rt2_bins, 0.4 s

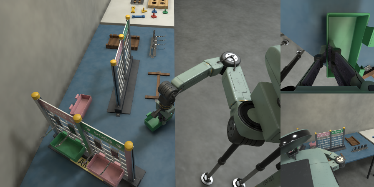R 537 -145 50, 0 0 -100, 72 -69 0, 2. Base. Camera 586 443 931, 8 -66 -75, -99 -13 0

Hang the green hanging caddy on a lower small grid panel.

0 155 86 157 129 131 167 255 128 128 128
